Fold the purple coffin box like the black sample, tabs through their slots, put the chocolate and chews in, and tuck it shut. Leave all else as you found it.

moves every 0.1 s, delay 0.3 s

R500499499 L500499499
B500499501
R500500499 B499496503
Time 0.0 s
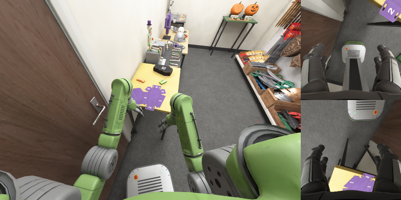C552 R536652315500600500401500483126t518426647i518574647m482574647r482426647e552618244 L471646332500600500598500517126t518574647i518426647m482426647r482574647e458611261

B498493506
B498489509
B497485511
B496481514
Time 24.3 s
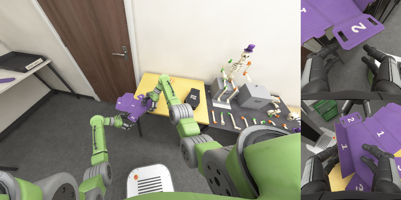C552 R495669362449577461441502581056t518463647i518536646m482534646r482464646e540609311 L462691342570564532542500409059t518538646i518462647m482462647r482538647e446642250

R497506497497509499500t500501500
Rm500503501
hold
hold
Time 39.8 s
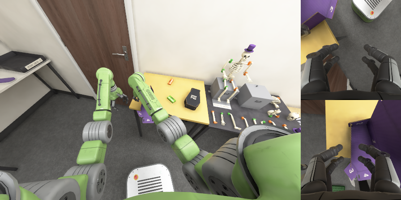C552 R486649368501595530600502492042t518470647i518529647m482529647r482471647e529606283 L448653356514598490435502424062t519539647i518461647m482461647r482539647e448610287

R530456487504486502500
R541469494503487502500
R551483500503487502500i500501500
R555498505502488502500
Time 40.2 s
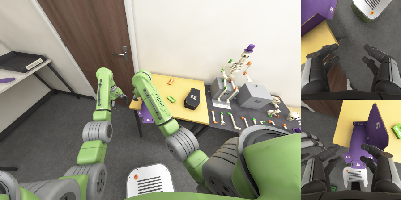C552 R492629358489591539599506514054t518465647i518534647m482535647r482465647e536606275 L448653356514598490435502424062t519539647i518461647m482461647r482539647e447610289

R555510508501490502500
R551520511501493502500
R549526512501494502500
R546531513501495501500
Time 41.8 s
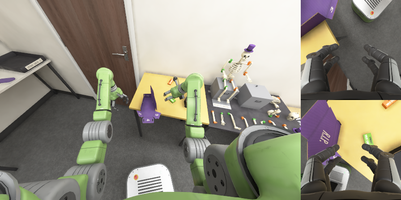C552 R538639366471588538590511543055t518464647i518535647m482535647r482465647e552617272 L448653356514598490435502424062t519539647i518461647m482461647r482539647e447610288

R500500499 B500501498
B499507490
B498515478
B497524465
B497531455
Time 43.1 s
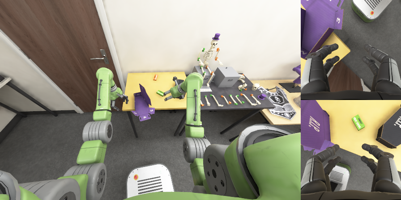C552 R537639367471588538590511543055t518464647i518535647m482535647r482465647e552617273 L448653356514598490435502424062t519539647i518461647m482461647r482539647e447610288

B497548431
B497544437
B497539444
B497532453
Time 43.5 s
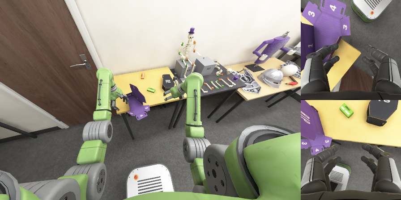C552 R538639367471588538590511543055t518464647i518535647m482535647r482465647e552617273 L448653357514598490435502424062t519539647i518461647m482461647r482539647e448610289

B497524464
B497517475
B498509487
hold
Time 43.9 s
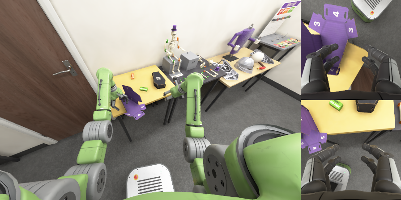C552 R538639367471588538590511543055t518464647i518535647m482535647r482465647e553617273 L449653357514598490435502424062t519539647i518461647m482461647r482539647e448610288

hold
hold
hold
hold
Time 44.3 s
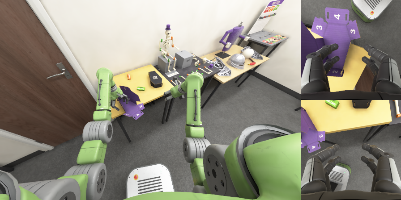C552 R538639367471588538590511543055t518464647i518535647m482535647r482465647e553617273 L449653356514598490435502424062t519539647i518461647m482461647r482539647e448610288

hold
R491515496502495501500 L500511494
R483531493504490502500 L502523490e501513489
R479536492505488503500e499512491 L502528489500501500500e501514488
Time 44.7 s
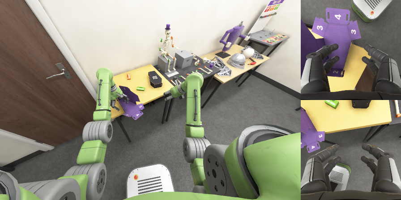C552 R537639366471588538590511543055t518464647i518535647m482535647r482465647e552617272 L448653356514598490435502424062t519539647i518461647m482461647r482539647e447610288

R478535491505488503500e500504492 L502525492e501513491
R478535490505488503500e499503491 L502523497e501510496
R477535490505487504500 L502520502
R476534491506486504500 L502514506500500499500
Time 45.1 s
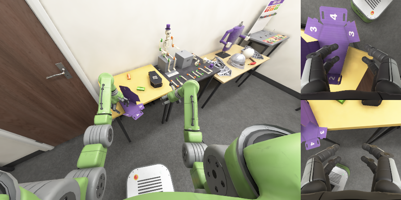C552 R531649365464585538584511554055t518464647i518535647m482535647r482465647e551622268 L449661353514598490434502424062t519539647i518461647m482461647r482539647e448614284

R475533491506486504500 L503510508499499498500
R474531491506486504500 L503508506494497498500
R473530490506485504500 L502506502490493496500
R473529490506484504500 L502504499490489494500
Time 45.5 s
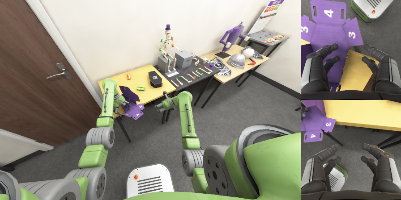C552 R521665361453581535571511570055t518464647i518535647m482535647r482465647e551626262 L450670354515598489434502425062t519539647i518461647m482461647r482539647e448618285

R472528491506484504500 L501505497491487492500
R472524491506484504500 L502505497492487491500m500497502
R472522491505484504500 L502505497492486491500m500496502
R472519491506485504500 L502505496492486490500t499499500
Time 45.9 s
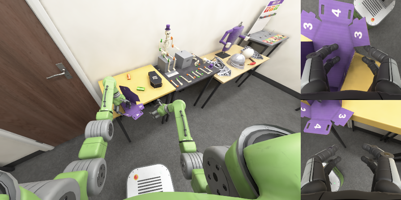C552 R509678357441575530552507585055t518464647i518535647m482535647r482465647e550631262 L451671357522596482441498419062t519539647i518461647m482463645r482539647e446613292

R474515491506486503500 L503505496492486490500m500495502
R484508494503491502500 L503505496493486490500m500495503
R494502498 L503505496493487490500
L504506495495487493500m500494503
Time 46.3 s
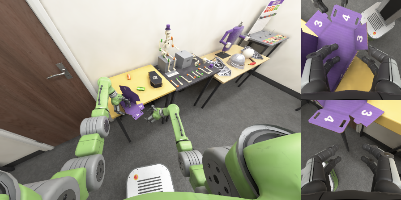C552 R496688353430569521530502595055t518464647i518535647m482535647r482465647e549635264 L452670357540590480458499409062t519540647i518461647m482463645r482539647e442609294

R501500500500500500500 L506506495496487498500
L507507495497487500500t501499500
L507507496497488500500
L505507496497493499500
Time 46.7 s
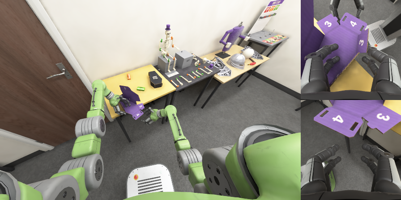C552 R492690351428567517523500597055t518464647i518535647m482535647r482465647e549635265 L454669357555582486477499403062t518539647i518461647m482462646r482539647e438609292

hold
L502507497
hold
Lm500496501
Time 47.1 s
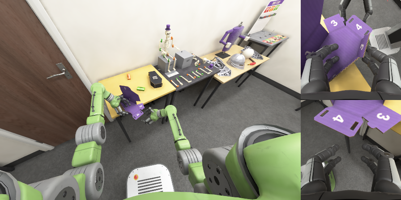C552 R492690352428567517523500597055t518464647i518535647m482535647r482465647e548635266 L455669357557582495493499400062t519539647i518461647m482460647r482539647e439613286

hold
R496500503 L503508497496497500500
R489500508 L505509497496491500500m500496501
R487496510 L505509496497490499500
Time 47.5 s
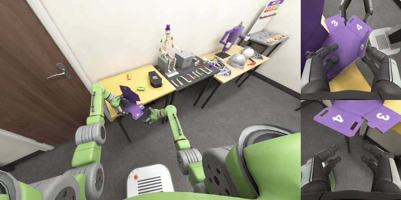C552 R492690352428567517523500597055t518464647i518535647m482535647r482465647e548635266 L455669357557582495493499400062t519539647i518461647m482461647r482539647e439613286

R490490507500499500500 Lt499499500
R494483504 L502509496
R498480502
R499479501 Lm500498502
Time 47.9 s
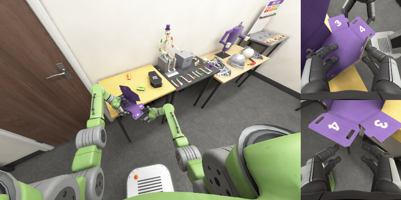C552 R488689355428567517522500597055t518464647i518535647m482535647r482465647e547635269 L456669358557582501503499400062t519539647i518461647m482460646r482539647e440614283

R499479502
R498480502 Lm500499502
R498481503 Lt501500500
R497482503
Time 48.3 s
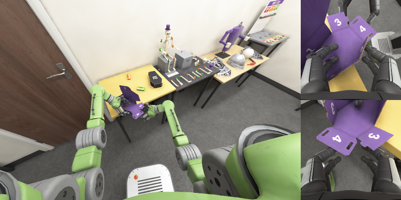C552 R487681355428567516522500598055t518464647i518535647m482535647r482465647e547633270 L456669358557582501503499400062t518539647i518461647m482459646r482539647e440615283

R497482503 Lm500500502
R496486500 Lt500499500
R493491497
R491496495 Lm500500501
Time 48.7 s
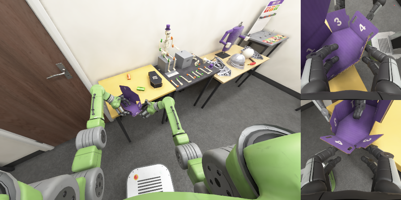C552 R486673357428567516522500598056t518464647i518536647m482535647r482465647e547631271 L456669358557582502503499400062t519539647i518461647m482460646r482539647e440615283

R491497495
R493498496
hold
R499500499 Lm500501502
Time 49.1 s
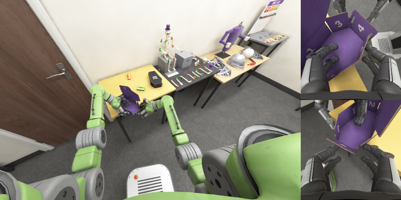C552 R483669355428567516522500598057t518464647i518537647m482535647r482465647e546630270 L456669358557582502503500400062t518539647i518461647m482460647r482539647e440615283

Rt500501499i500498499
Lt500498500
Lm500502502
Ri500498500
R500501500 Lm500502501
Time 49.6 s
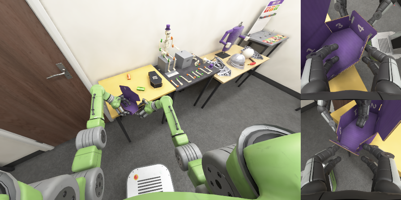C552 R482669354428567516522500598056t518465646i518537646m482535647r482465647e546630270 L456669358557582502503499400062t518539647i518461647m482460647r482539647e440615283

hold
Lt500499499
Rt500500501
Lm500503501
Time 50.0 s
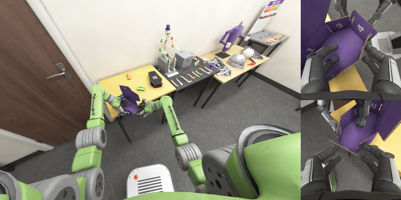C552 R482669354428567516522500598055t518465646i518536646m482535647r482465647e546630270 L456669358557582502503500400062t518539647i518461647m482460647r482539647e440615283

Ri500498501 Lt500499500
R499500502t501500500 L501510495496501500500
R498500505 L501511495496502500500
R498500506i500499500
R498500506 L501511495495501499500m500503502
R498500506t500501500
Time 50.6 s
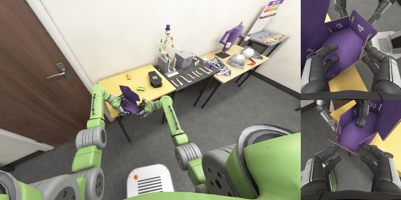C552 R482669355428567516522500598055t519464647i518535647m482535647r482465647e546630270 L456669358557582501503500400062t518539646i518461647m482460646r482539647e440615283

R497500506 Lt500499501m500503502
R497500506t499501500i500501500
R498500505
R498500505
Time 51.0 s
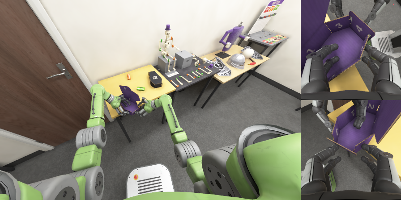C552 R481669358427567516522500598055t519464647i518534647m482535647r482465647e545629273 L456669358557582501501500400062t518539646i518461647m482461646r482539647e440614284

R498500505
R498500504i500501500 Lm500503502
Lt500500499
Rt500504499
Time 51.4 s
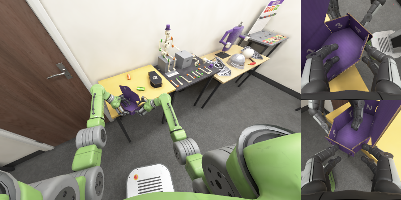C552 R480669360427567516522500598056t518463647i518535647m482535647r482465647e544629275 L456669358557582501501500400062t518539647i518461647m482461646r482539647e440614284

hold
Rt500503499i500502500m500502500r500498500
Rt501501500i500503500m500503500r500497500 L500508494
Rr500497500 L498502492
L497493490
L497483488m500506501
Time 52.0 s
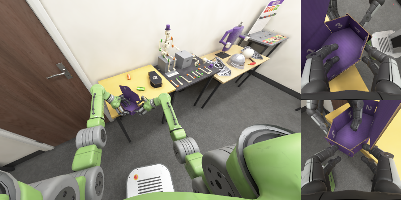C552 R480669361427567516521500598058t518462646i518536647m482536647r482464647e544629276 L456669358557582501501500400062t518539646i518461647m482461647r482539647e440614284

Rt500501500 L498473487m500503500
Rt500499500 L498470486m500499499
L498469486m500498498
L498470487
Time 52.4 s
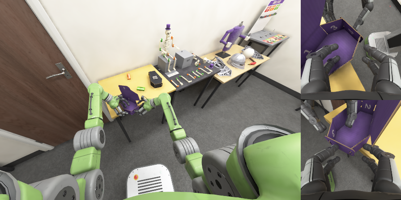C552 R480669360428567516522500598059t519463647i518538647m482538647r482462647e545629275 L455664353557582498502496400062t518539646i518461647m482463648r482539647e440612280

R498499502 L493480486
R494498506 L486492483m500499500
R488498511 L483499481
R483499515 L482500480
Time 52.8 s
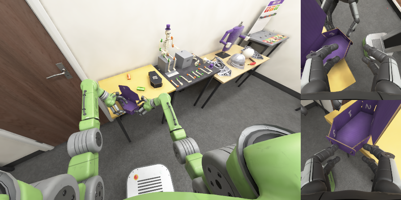C552 R479669361428567516522500598060t519462647i518538647m482538647r482462647e544629276 L453651348557582498502496400062t518539646i518461647m482462646r482539647e440605275

R482499517 L481500479
R482499518 L482500480
R481499518 L488500486
R482500518
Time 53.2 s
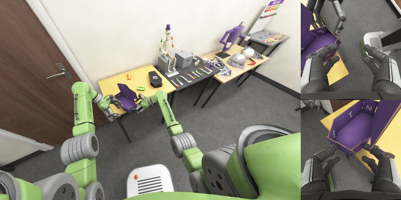C552 R473669367428567516522500598060t519462647i518538647m482538647r482462647e541627283 L445651339558582498502496400062t518539646i518461647m482461647r482539647e439604269

R482500518
R482499518 L501499499
R488498512
R495499504
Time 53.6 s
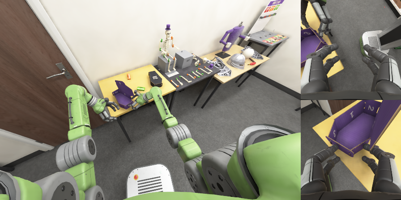C552 R465669374428567516521500598060t519462647i518538647m482538647r482462647e537624290 L442651336558582497501496400062t518539646i518461647m482461647r482539647e438604267

R500499499
L501499499
hold
hold
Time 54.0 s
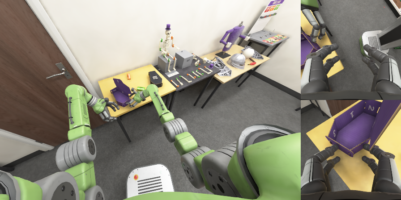C552 R461669378428567516522500598060t519462647i518538647m482538647r482462647e534621296 L442651335558582497501495400062t518539646i518461647m482461647r482539647e438604267

hold
R501499499 L501500500
hold
hold
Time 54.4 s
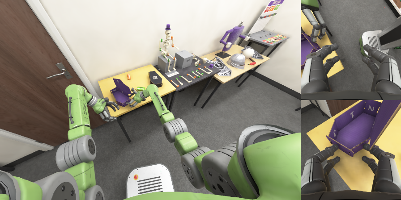C552 R461669378428567516522500598060t519462647i518538647m482538647r482462647e534621296 L442651336558582497501495400062t518539646i518461647m482461647r482539647e438604267

R507497498t500499500i500501500m500501500r500499500
R513494497t500496500i500504500m500504500r500496500
R517488492
R520482488
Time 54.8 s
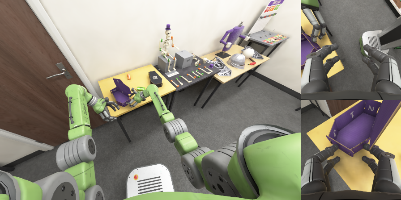C552 R461668378428567516522500598060t519462647i518538647m482538647r482462647e534621296 L442651336558582497501495400062t518539646i518461647m482461647r482539647e438604267

R521479486
R523480488500498499500t500503500i500497500m500497500r500503500
R535485500503490494500t500505499i500493499m500493499r500507499
R547490513506481488500t500515498i500478496m500478496r500522496
